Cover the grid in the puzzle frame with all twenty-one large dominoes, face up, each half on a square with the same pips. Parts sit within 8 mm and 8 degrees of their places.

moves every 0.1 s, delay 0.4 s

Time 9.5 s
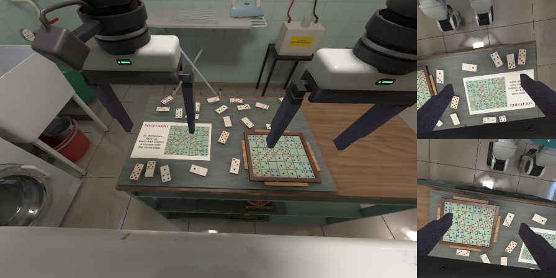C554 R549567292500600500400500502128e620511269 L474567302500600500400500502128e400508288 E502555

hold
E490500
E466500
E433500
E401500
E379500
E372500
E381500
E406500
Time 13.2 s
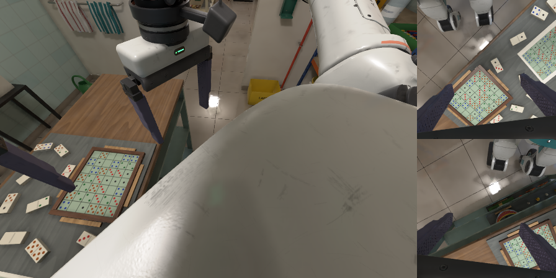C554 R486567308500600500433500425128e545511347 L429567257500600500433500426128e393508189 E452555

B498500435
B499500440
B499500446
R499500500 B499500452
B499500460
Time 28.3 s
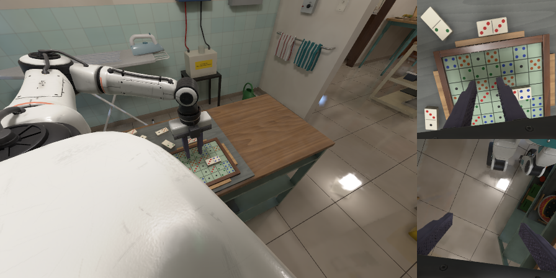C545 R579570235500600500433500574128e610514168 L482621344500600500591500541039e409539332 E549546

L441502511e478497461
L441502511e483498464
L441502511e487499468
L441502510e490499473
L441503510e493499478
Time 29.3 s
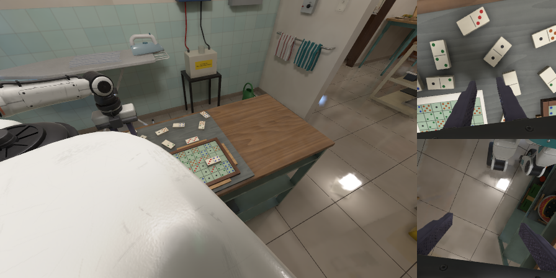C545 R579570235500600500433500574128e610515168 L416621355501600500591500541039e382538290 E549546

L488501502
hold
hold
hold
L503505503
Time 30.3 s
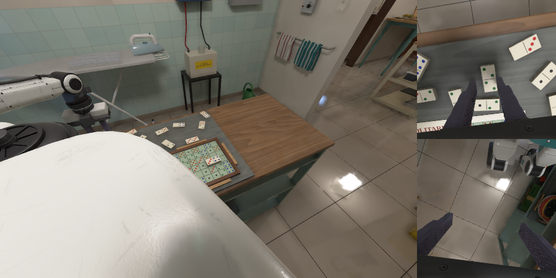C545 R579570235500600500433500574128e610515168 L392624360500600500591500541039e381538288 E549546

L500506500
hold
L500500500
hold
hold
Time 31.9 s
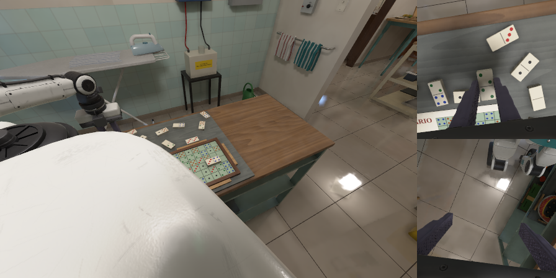C545 R579570235500600500433500574128e610515168 L407622357499600501591500541029e381538288 E549546

L563500484e515502535
L563500484e520502541
L563501484e527501545
L563501484e534501548
L563501484e541502548
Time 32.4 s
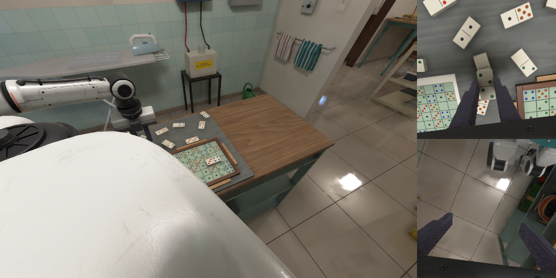C545 R579570235500600500433500574128e610515168 L441620349499600500591501541029e385538299 E549546

L563502484e548502547
L563503484e555501543
L562503484e559501538
L559502485e559501530
L553502487e555500522
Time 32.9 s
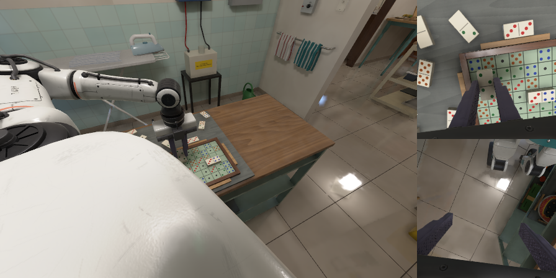C545 R579570235500600500433500574128e610514168 L476621340499600500591501541029e402539325 E549546

L541501490
L527500494
L513500497
hold
L500500500
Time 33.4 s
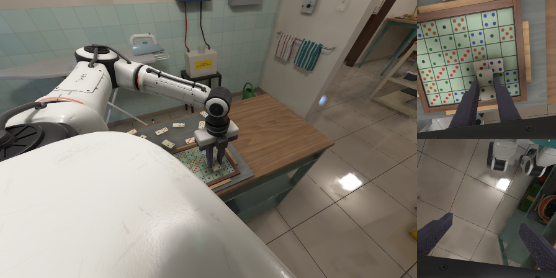C545 R579570235500600500433500574128e610514168 L508622332499600500591501541029e434539345 E549546

hold
L500501500
L500505500
L499509500
L499509502
L499506503
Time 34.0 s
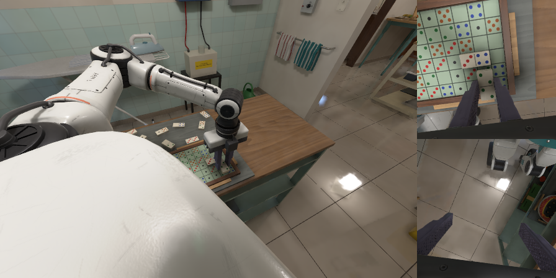C545 R579570235500600500433500574128e610514168 L513622331500600500591500541029e441539346 E549546

L499504502
L500503501
L500503500
L500504500
L500503500
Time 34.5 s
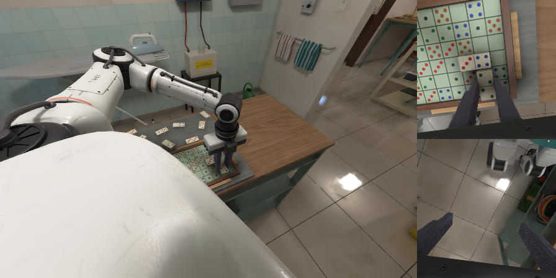C545 R579570235500600500433500574128e610514168 L513626332500600500591500541029e441540346 E549546

L500502500500500500510
hold
hold
hold
hold
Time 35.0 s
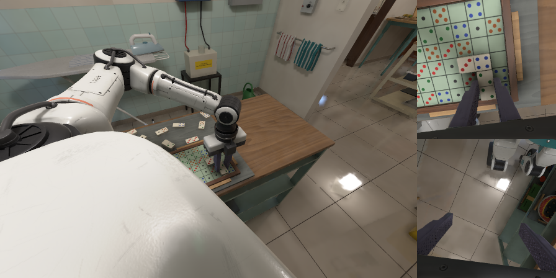C545 R579570235500600500433500574128e610514168 L513628332500600500591500541029e442541346 E549546

hold
L500492500
L498485500500499500530
L488487502500498500500
L476492504500496500500
L461494506500494500500
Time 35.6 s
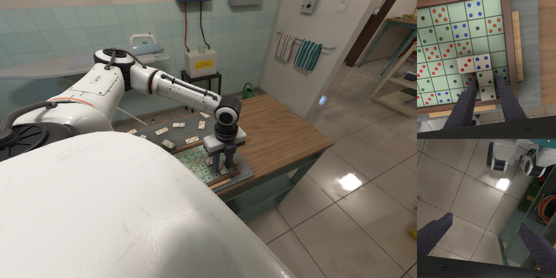C545 R579570235500600500433500574128e610514168 L513628332500600500591500541039e442541347 E549546

L449495508500492500500
L442496509500491500500
L439496508500491501500
L439497509500491501500
L439498510500491501500
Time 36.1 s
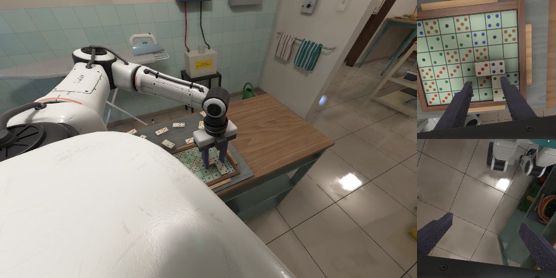C545 R579570235500600500433500574128e610514168 L502622333500600500588500547066e429539343 E549546

L439498509500490501500e456498448
Re499496499 L438499509500490501500e463500446
L438500509500490500500e470499447
L439500510500491500500e478497451
L439501510500491501500e484497457
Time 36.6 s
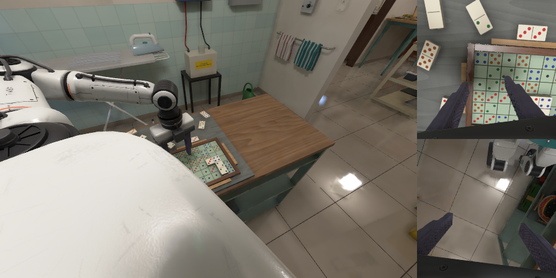C545 R579570235500600500433500574128e610515168 L469620338500600500579500561069e397538320 E549546

L439501510500490501500e490497463
L438501509500490501500e492499467
L438501509500491501500
L439502509500491501500
L439502510500490501500e498500486
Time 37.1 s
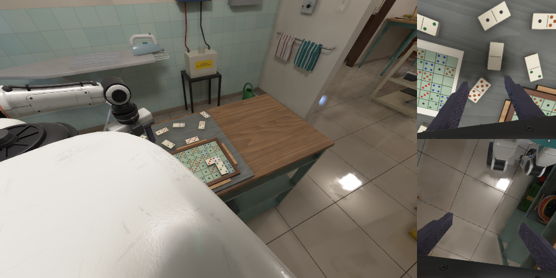C545 R579570235500600500433500574128e610514168 L435620343501600500566499575069e382538292 E549546

L439502510501490501500e499504491
L439502510501491501500e499503496
L439502510500491501500e501502503
L440502510500490501500e501504509
L443503509501491501500e501506513
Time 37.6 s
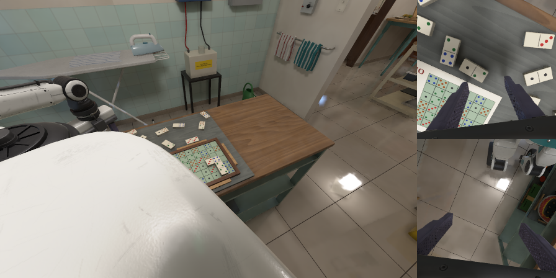C545 R579570235500600500433500574128e610514168 L401621348501600499551500586069e379537278 E549546

L449502508501492501500e502506515
L462501507500494501500e503506514
L475501505500496501500e502504513
L487501503e501502507
Le500500502
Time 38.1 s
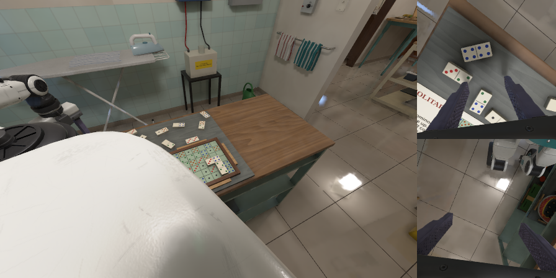C545 R579569235500600500433500574128e610514168 L367622353501600500535500594069e380539280 E549546

hold
hold
L500510502
L500518503
L501517503
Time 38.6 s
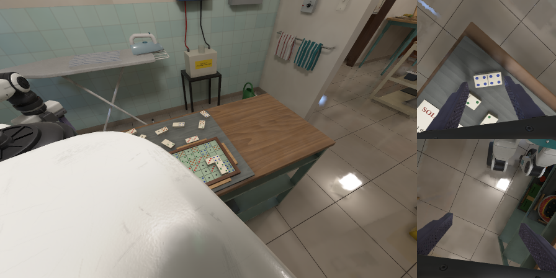C545 R579569235500600500433500574128e610513168 L355622355501600500529500596069e381540286 E549546

L501512501500501501486
L500506500
L500502500
hold
hold
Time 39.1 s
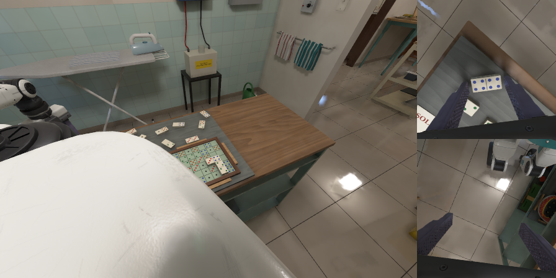C545 R579569235500600500433500574128e610513168 L355627356500600500529500596069e381543287 E549546

hold
L500498500
L500488500
L502478500500499500500
L512482498500498500500
L526491497500497499500
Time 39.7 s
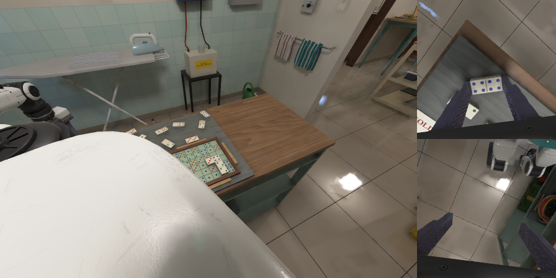C545 R579569235500600500433500574128e610513168 L355629356499600500530500595059e381543288 E549546

L541495495500495499500
L553496493500493500500
L560496492500492500500
L563496492499492499500
L565497492499492498500e500500501
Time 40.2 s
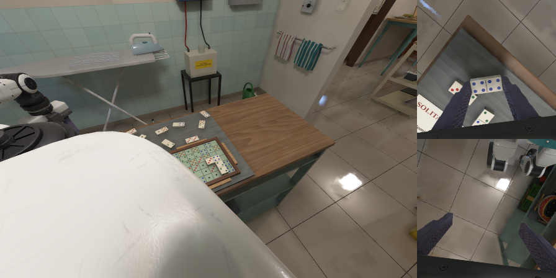C545 R579569235500600500433500574128e610513168 L361622355499600500527500596059e380539284 E549546

L565498491499492498500
L565499492500492499500
L565500492500492499500
L565500492500492499500e505503525
L565500492499492499500e507507532
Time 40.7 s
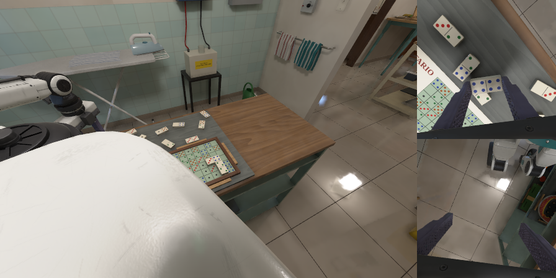C545 R579569235500600500433500574128e610513168 L393620351499600500513500599059e380536279 E549546

L565500493499492499500e511506539
L564501492500492499500e516504544
L564501491500492499500e521504548
L564501492500491499500e528504551
L564501492500491499500
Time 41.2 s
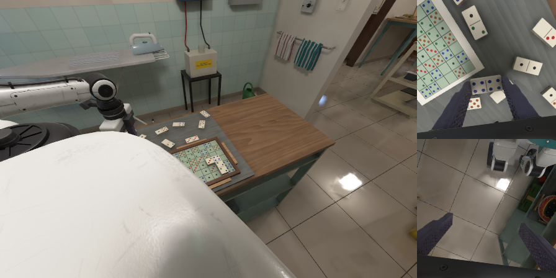C545 R579569235500600500433500574128e610513168 L429619347499600500497500600059e382536291 E549546

L564501492500492499500
L565502492500492499500
L564502492500491499500
L564502491500492499500
L564502492500492499500e563500533
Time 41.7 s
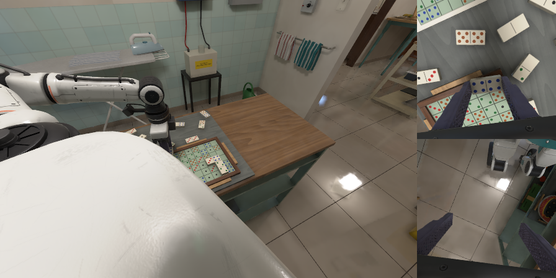C545 R579569235500600500433500574128e610513168 L465620342499600500482499598059e396538318 E549546

L560502492500492499500
L554501493500493499500
L541501494500495499500
L527500497500497499500
L513500499
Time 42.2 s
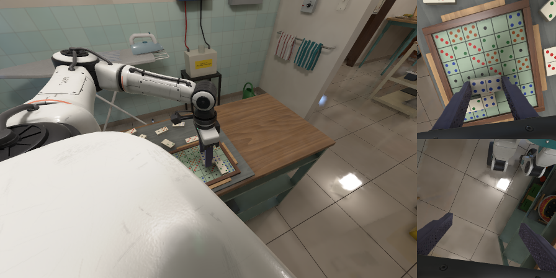C545 R579569235500600500433500574128e610513168 L500621338499600500466500594059e427539342 E549546

hold
hold
hold
L500505500
L500510500
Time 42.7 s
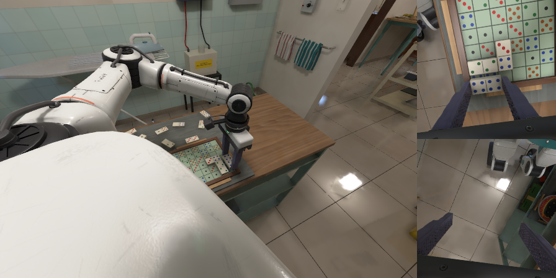C545 R579569235500600500433500574128e610513168 L520621336500600500459500591059e447540347 E549546

L499509499
L497506498
L497504498
L499503499
L501503500
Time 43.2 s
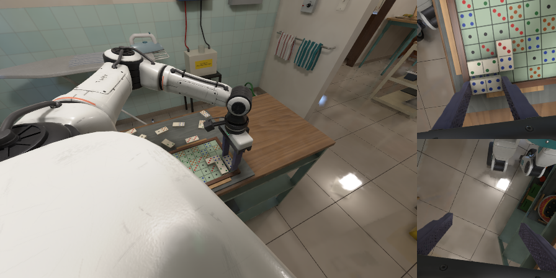C545 R579569235500600500433500574128e610513168 L520624336500600500459500591059e447541347 E549546

L501504500
L500503500
L500502500500500500510
hold
hold
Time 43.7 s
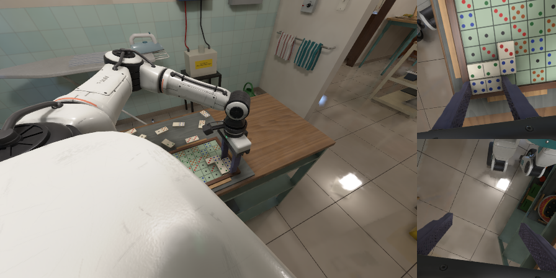C545 R579569235500600500433500574128e610513168 L519626335500600500459500591059e447542347 E549546

hold
hold
hold
hold
hold
L500486500
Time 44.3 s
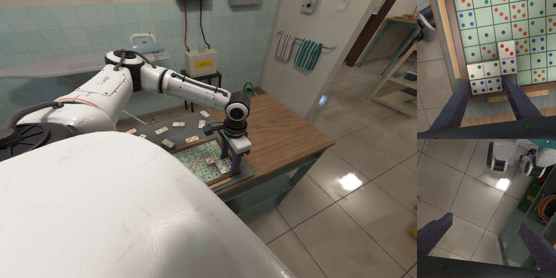C545 R579569235500600500433500574128e610513168 L519627335500600500459500591069e447542347 E549546

L500472500
L500470500e498487500
L500475499
L500486500
hold
L500500500
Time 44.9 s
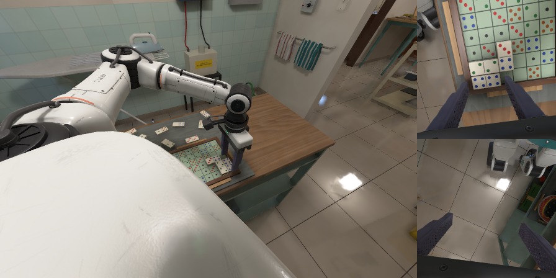C545 R579569235500600500433500574128e610513168 L520619335500600500459500591069e446540347 E549546

hold
B500500499
B500500490
B500500474
L501500499 B500500457
R501500499 B500500445
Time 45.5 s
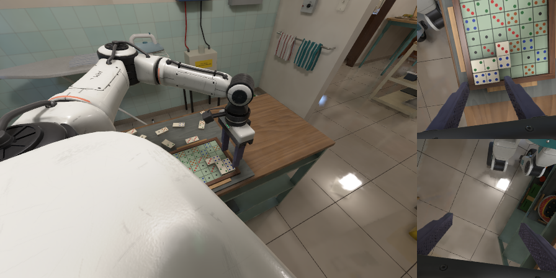C545 R579569235500600500433500574128e610514168 L519615335500600500459500591069e446538347 E549546

L501500500 B500500439
R500500499 B500500440
B500500448
B500500461
B500500477
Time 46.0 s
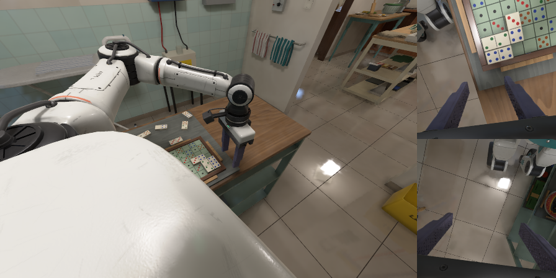C545 R579569235500600500433500574128e611514171 L520615335500600500459500591069e443538346 E549546

R499500501 L499500500 B503500493
B512500501
L500500501 B525500501
R502501502 B539500500
B550500500
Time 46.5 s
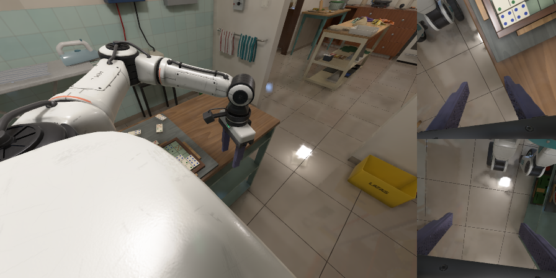C545 R579569235500600500433500574128e610514168 L520615335500600500459500591069e446538347 E549546

B557500500
B559500499
B557500499
B551500499
L499500500 B543500500
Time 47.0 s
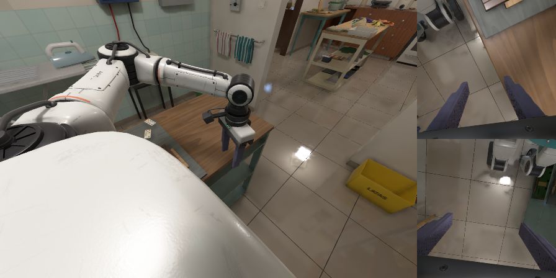C545 R579569235500600500433500574128e607514166 L520615335500600500459500591069e444538345 E549546

B532500500
B518500500
B505500502
B499500509
B499500521
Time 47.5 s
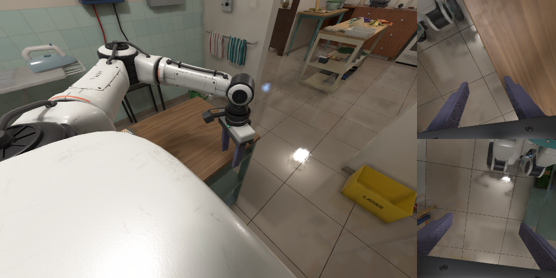C545 R579569235500600500433500574128e608514166 L519615335500600500459500591069e444538346 E549546

B500500533
L500501501 B501500544
R499500501 L499500500 B501500554
B500500562
R500500501 L499500500 B500500568
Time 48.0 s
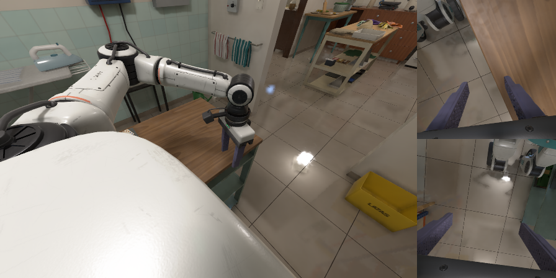C545 R579569235500600500433500574128e609514166 L519615335500600500459500591069e448538348 E549546

B500500572
B500500575
B500500575
B500500573
B500500569
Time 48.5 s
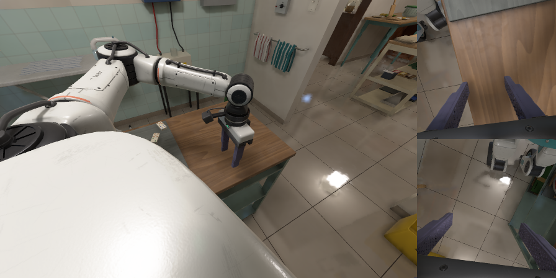C545 R579569236500600500433500574128e608514165 L519615335500600500459500591069e449538348 E549546

B500500563
B500500556
B500500547
B500500536
L501500500 B500500524
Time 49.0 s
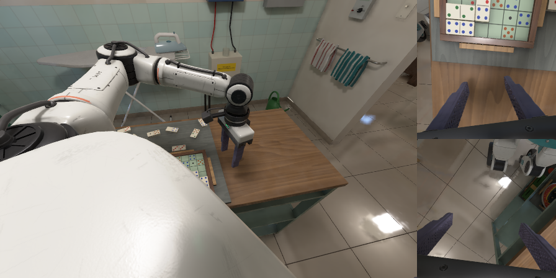C545 R579569236500600500433500574128e609514165 L519615335500600500459500591069e449538348 E549546

R500500499 B500500512
hold
R501500499
L501500500
hold
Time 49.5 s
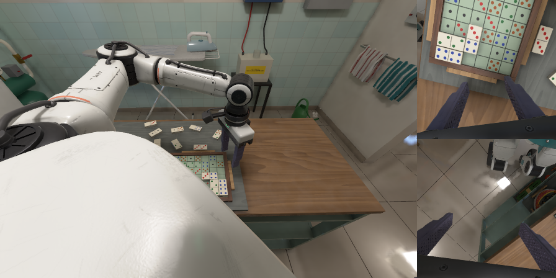C545 R579569236500600500433500574128e610514168 L519615335500600500459500591069e446538347 E549546

L500500500
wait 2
L500500502500499500470
L498497511500495500500
L496495522500491500500
L493498536500485500500
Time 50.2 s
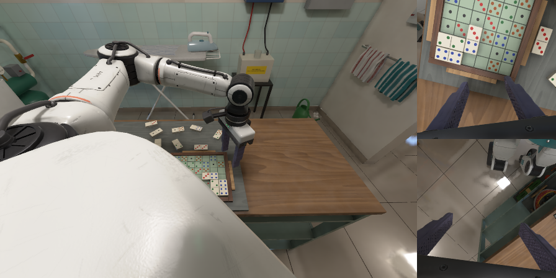C545 R579569235500600500433500574128e610514168 L519615335500600500459500591069e446538347 E549546

L491503547500480500500
L491508553500478500500
L491512555501477500500
L491514552501478500500
L492515547501480500500e506502501
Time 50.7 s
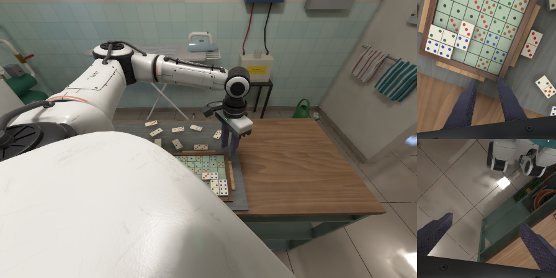C545 R579569235500600500433500574128e610514168 L518614345500600500446500584039e443538347 E549546

L494512536501485500500
L496508524501490500500
L498504511501495500500
hold
hold
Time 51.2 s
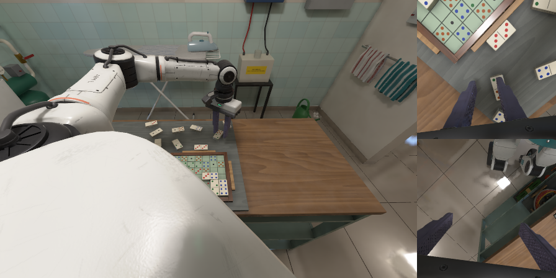C545 R579569235500600500433500574128e610514168 L512620373500600499417500555039e443540347 E549546

hold
L501509501
L501518501
L500518500
L500512500500500500486
